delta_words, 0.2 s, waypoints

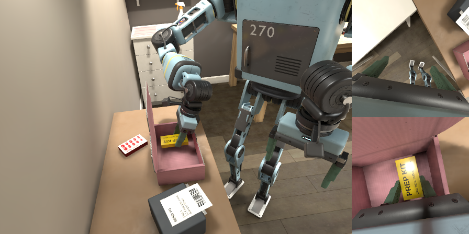R -28 532 579, -37 93 -5, -12 0 99, 49. L 248 394 314, 0 100 0, -74 0 67, 110. Base. Camera 579, -4 60 80, 100 6 0

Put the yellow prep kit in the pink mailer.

R right 1 down 20 near 1 tipaway 0 close 4 L right 0
